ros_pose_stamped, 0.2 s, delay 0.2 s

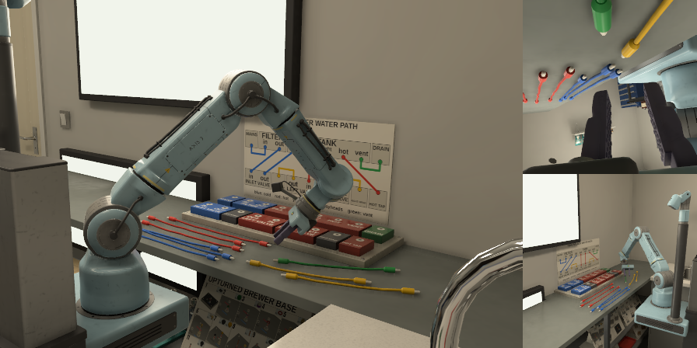R 430 -182 75, -39 57 -73, -81 -58 -2, 27. Base. Camera -575 -856 474, 79 58 -19, 59 -81 2
pose: {position: {x: 0.4296, y: -0.1821, z: 0.0752}, orientation: {x: -0.828, y: 0.422, z: 0.324, w: 0.178}}
gripper: {position: 0.0274}
base: {forward: 0.0000, left: 0.0000, turn_left: 0.000}

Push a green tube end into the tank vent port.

pose: {position: {x: 0.4616, y: -0.2162, z: 0.0486}, orientation: {x: -0.784, y: 0.443, z: 0.379, w: 0.214}}
base: {forward: 0.0000, left: 0.0002, turn_left: 0.000}
